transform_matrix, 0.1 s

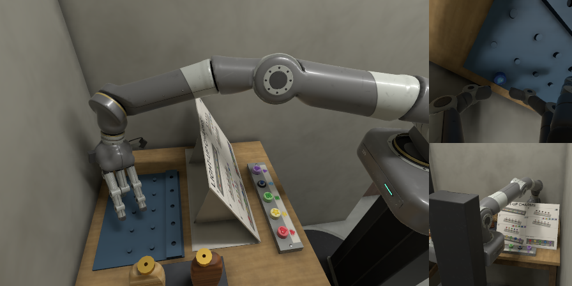R 872 7 875, 16 16 -97, -70 71 0, 31, tips 0 -29 157, 30 125 157, 0 26 160, -30 124 157. Base. Camera 559 451 1451, 2 -77 -64, -100 -6 4
matrix: -0.696 -0.701 0.156 0.872 -0.683 0.713 0.160 0.007 -0.223 0.004 -0.975 0.875; gripper: 0.031; thumb: 0.000 -0.029 0.157; index: 0.030 0.125 0.157; middle: 0.000 0.026 0.160; ring: -0.030 0.124 0.157
base: 0.000 0.000 0.000

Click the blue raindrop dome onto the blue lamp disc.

matrix: -0.696 -0.701 0.156 0.872 -0.683 0.713 0.160 0.007 -0.223 0.004 -0.975 0.870; thumb: 0.000 -0.029 0.158; ring: -0.030 0.125 0.157
